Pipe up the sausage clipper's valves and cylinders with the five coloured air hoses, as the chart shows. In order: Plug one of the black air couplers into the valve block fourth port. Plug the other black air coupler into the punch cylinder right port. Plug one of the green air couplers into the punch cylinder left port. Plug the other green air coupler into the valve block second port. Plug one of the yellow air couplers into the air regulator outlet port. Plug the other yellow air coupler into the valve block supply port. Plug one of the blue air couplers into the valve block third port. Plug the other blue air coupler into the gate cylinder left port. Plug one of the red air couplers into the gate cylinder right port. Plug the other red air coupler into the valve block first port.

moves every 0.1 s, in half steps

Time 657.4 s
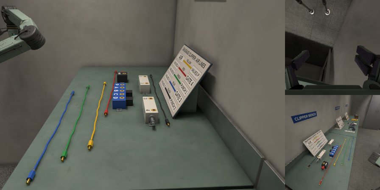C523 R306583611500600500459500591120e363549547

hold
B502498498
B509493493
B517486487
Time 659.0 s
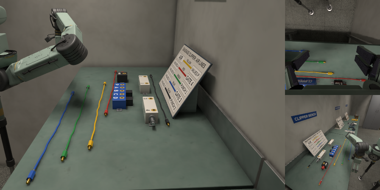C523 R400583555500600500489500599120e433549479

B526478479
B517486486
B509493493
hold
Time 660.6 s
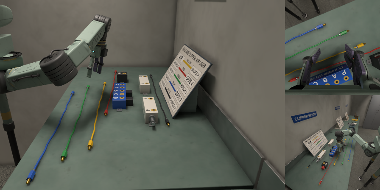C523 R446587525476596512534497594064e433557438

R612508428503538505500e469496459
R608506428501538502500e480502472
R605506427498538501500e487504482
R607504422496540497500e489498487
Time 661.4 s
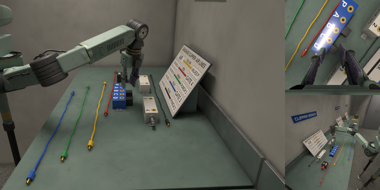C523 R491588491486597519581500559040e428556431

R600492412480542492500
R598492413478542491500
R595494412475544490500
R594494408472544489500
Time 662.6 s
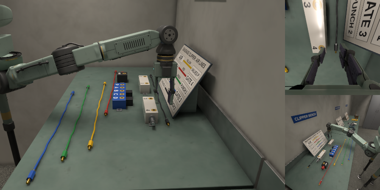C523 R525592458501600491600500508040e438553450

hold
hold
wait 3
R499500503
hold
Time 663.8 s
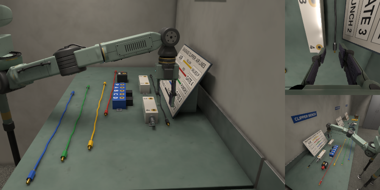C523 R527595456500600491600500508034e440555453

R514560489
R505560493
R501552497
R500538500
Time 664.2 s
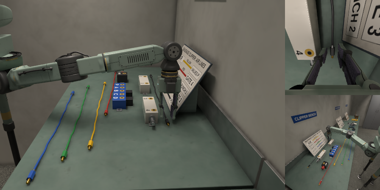C523 R529607454500600491600500508030e441561450

R500524500
R501514502
hold
R500500500
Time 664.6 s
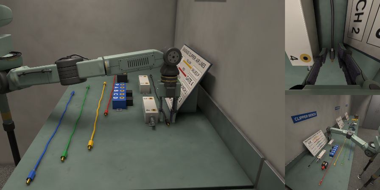C523 R529610454500600491600500508030e440563448

R500500500500498500470
hold
hold
hold
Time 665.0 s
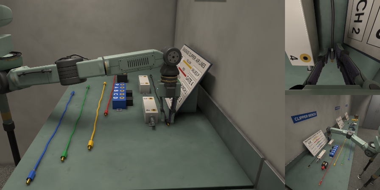C523 R529610454501600491600500509016e440563448

hold
hold
hold
hold
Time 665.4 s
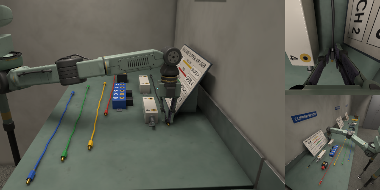C523 R529610454501600491600500509015e440563448

R500498500
R500486500
R500470500
R500452500
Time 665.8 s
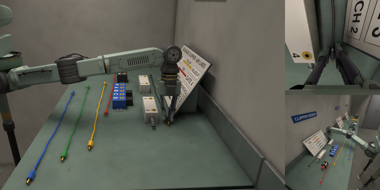C523 R529607454501600491600500509014e440561449

R500442500
R500444500
R500456500
R500476500
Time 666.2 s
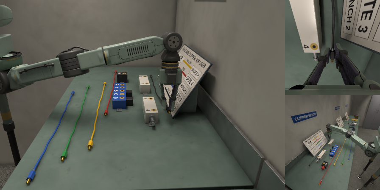C523 R529596454501600491600500509014e441557455

hold
hold
hold
hold
R500490500500500496500
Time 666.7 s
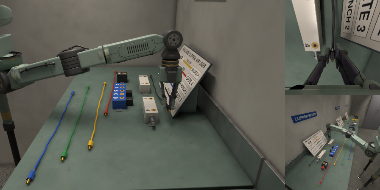C523 R529595454501600491600500509014e441556456

R502482499499498489500
R501482497498494483500
R500488500498492477500
R498490501495490471500
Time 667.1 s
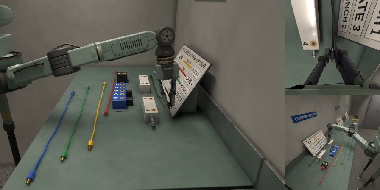C523 R530592454515598489598486513014e435553445

R499492503495488467500
R497492504496486464500
R494494505494484461500e437510419
R490494507493480457500e435520420
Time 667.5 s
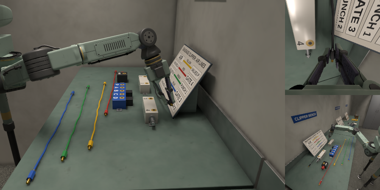C523 R529590455543590488589461524014e423552428

R488494508494478454500
R482494509493472452500
R477496511490468452500
R471498514490464452500
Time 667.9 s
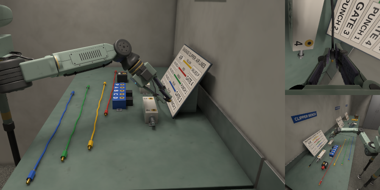C523 R525589457573568495563436544014e407556412

R466496516489462454500
R458496518489458459500
R451496519490454465500
R447496519492454475500
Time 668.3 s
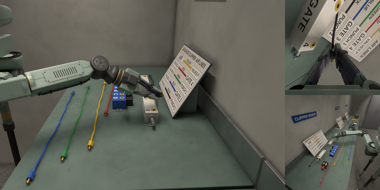C523 R515588460588545516526426563014e389567401

R449498518495458485500
R454498515497464493500
R460498510497470499500
R467498509500476504500
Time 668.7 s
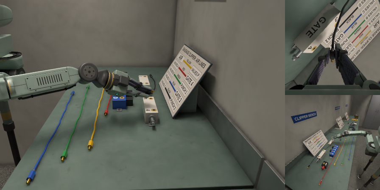C523 R505587463584541536506427568014e376567397

R469498508502480508500
R465498510504478513500
R458498514505476520500
R449496518511472528500
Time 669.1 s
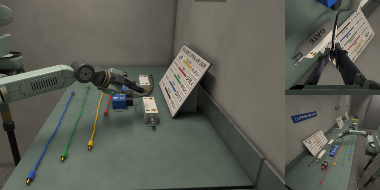C523 R497587466572548551503425567014e373571396

R441494520516472539500
R442494521523474547500
R444494522527480551500
R450496522530486552500
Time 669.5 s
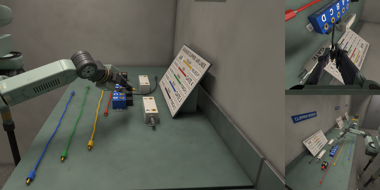C523 R485585470544557569519418554014e376576396

R457496521530492554500e522494505
R464496517532498553500e520498504
R469496519532502553500e517504503
R474498519533506551500
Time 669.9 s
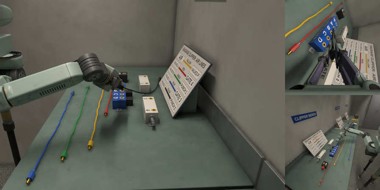C523 R477584474522552583551421535014e380576397

R477500518535510550500
R482500518534514548500
R485500519536516547500
R489500519535518545500
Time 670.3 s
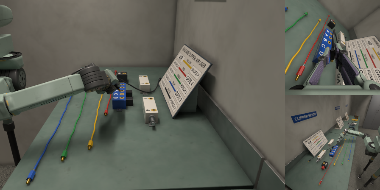C523 R474584478516536592578439510014e379581396

R491502518535522545500
R495502518534524543500e468512493
R500504518533526542500
R502506519532530540500
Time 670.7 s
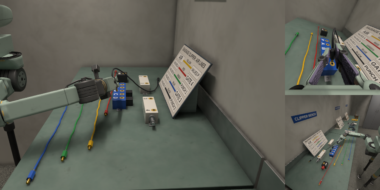C523 R473585482525519595593468482014e374584395

R504510518532532540500
R506510517528528535500
R508512516525524528500
R509522518515516517500
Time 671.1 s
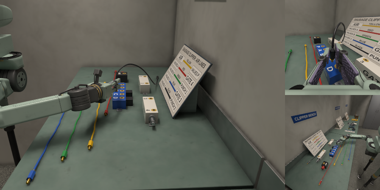C523 R474587485540508591592496460014e367587395

R510528522506508508500
R510520515
hold
hold
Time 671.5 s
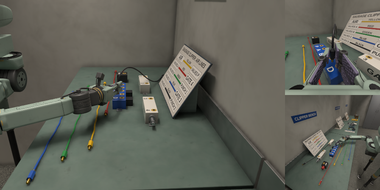C523 R476591488542508591591499458014e368589395

hold
R510500493
R520500486
R521500483
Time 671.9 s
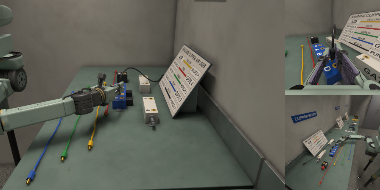C523 R478591486541508591591499459014e369589395

R518500487502500499500
R510500493
hold
hold
hold
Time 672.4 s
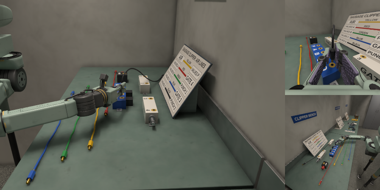C523 R480591485541508591591499459014e371590395

R500508500
R500516500e500498500
R500516500
R500512500
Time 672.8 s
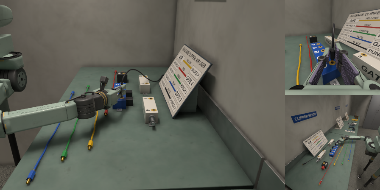C523 R480593485541508591591499459014e371590395

R500514500
R500516500498500501500
R500518500
R501522502496500502500
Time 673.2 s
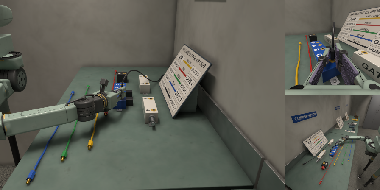C523 R480596485542508591591498458014e371592395

R501524502
R501528502495500503500
R502534504494500505500
R502532504494500505500
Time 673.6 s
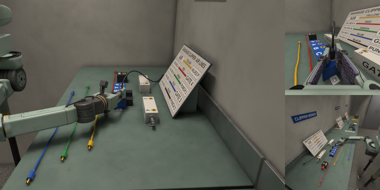C523 R480597485542508590591498458014e371593395

hold
R504534503492498506500
hold
hold
R502526504492500506500
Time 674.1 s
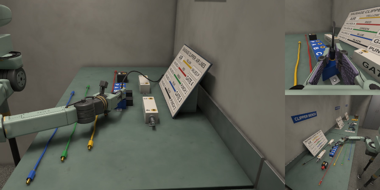C523 R480597485542507591591497458014e371594395

R501516502494500505500
R501508502497500504500
R503498501499498503500
hold
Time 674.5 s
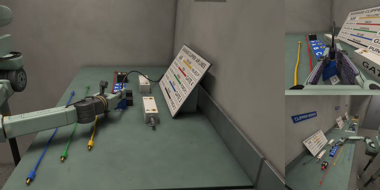C523 R480597485542508591591498459014e371594395

R500496500
hold
hold
R500500500
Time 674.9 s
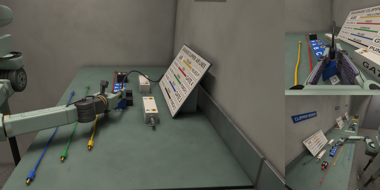C523 R480597485541509591591498459014e371593395

hold
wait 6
R500500500500500500514
hold
hold
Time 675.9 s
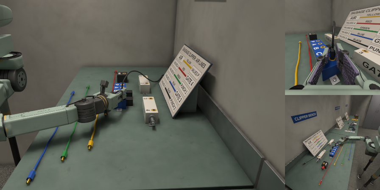C523 R480597485541509591591498459022e371593395

hold
R497500495
R485494469503502501500
R480480450507506505500
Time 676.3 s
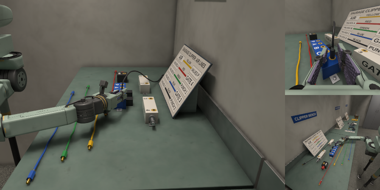C523 R479597482542508591591499458028e369593395

R502452463517516516500
R536426492528526526500
R561416517536532529500
R572418530540532527512
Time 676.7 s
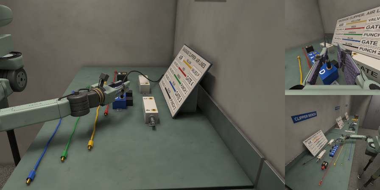C523 R485584479555500583581521446028e367588395

R575426537541532529500
R572440539542532531500
R568450540542532531500
R565460542542530533500
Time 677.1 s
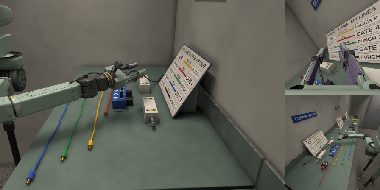C523 R500570487573493567559555441040e380581396

R558472541540528536500
R550480540538528537500e569466523
R544486541535528541500e568462527
R540492541534528543500e567446534
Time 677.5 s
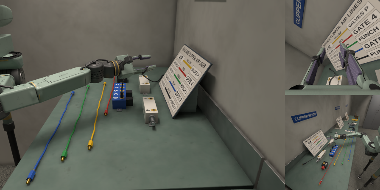C523 R511565496587499550529582451040e394574401

R532498540531528545500e565432542
R525502539528528544500e557426546
R521508539524528546500e554422552
R519510535523526547500e551432555
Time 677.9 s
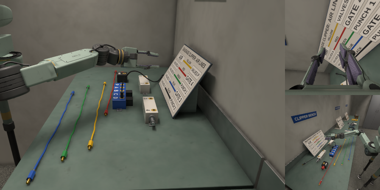C523 R517565504592521534491594468040e406559411

R513510536521526548500e558460556
R509514533517526549500e563482556
R505518533515526550500e567494561
R501518535514526551500e563488567
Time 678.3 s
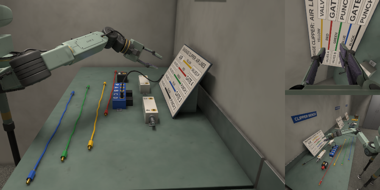C523 R519568511584549521453587486040e419553423

R499518536512528552500e567496574
R496518533511528550500e564502578
R493520532510528553500
R492518530508526554500
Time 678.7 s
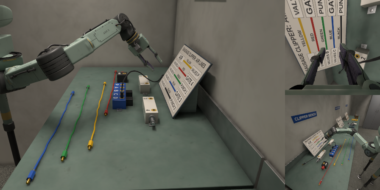C523 R518572518563577511422562505040e432552440

R491514533507526552500
R492514530507526552500
R493512528506526550500
R494510525506522546500
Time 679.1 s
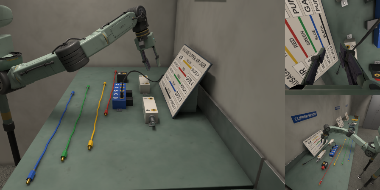C523 R516575525530595507407528524040e441551460

R497506521506518539500e520494583
R502502517505516533500e512488581
R503498510502512523500e507490565
R503498505501508515500
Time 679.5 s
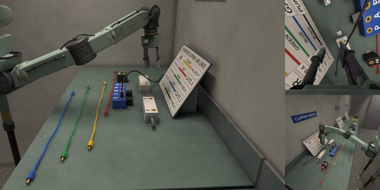C523 R516575529506599508406503535040e443549476

R502500504
R501502502501502502500
hold
hold
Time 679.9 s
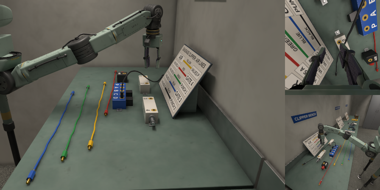C523 R516576529503600509407500537040e444549479

hold
hold
R501500497
hold
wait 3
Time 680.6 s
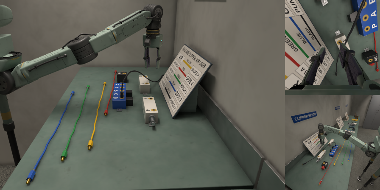C523 R516576529503600508407500537040e444549479

B501503500
B502508500
R501500502 B503515500
B504520500
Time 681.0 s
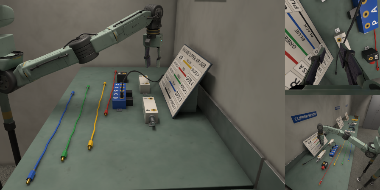C523 R517575533503600509407500537040e444549482

B505525500
B506530500
B507533500
B508536500
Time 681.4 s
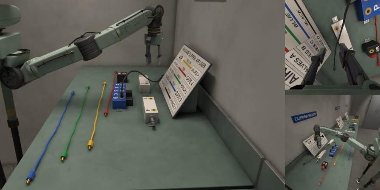C523 R518575546503600508407500537040e446549495

B509540500
B509542500
B509542500
B509543500
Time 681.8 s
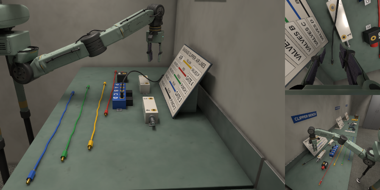C523 R521575564503600509407500537040e448549512

B510544500
B509543501
B508539500
B508537500
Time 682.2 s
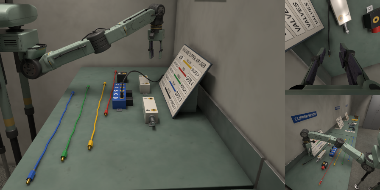C523 R523575582503600508407500537040e450549531

B508534500
B507530500
B505526500
B504521500
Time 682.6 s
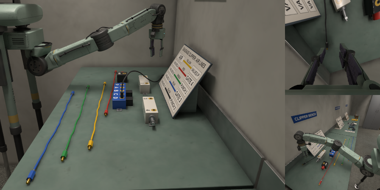C523 R525575595503600508407500537040e452549544

B503516500
B502510500
hold
hold
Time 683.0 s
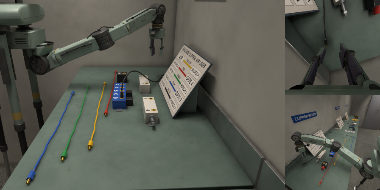C523 R525575599503600508407500537040e453549549

hold
hold
hold
R520524504504500494500
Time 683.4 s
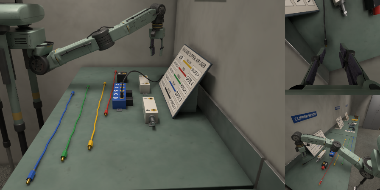C523 R526576599504600509407500537040e453549549

R538550506506498490500
R542574504502500499500
R535584503495500507500
R525578506
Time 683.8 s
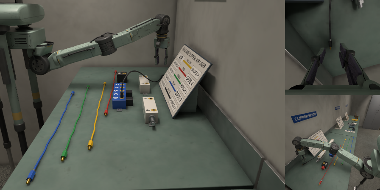C523 R534592600503600509407500536040e456557552

R517562503
R508532498
R502512499
hold
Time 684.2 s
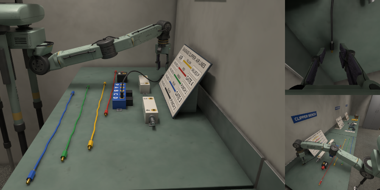C523 R535598600503600508407500536040e457561553

hold
R502518499500500500490e502502495
R501538497e503512483
R501548497
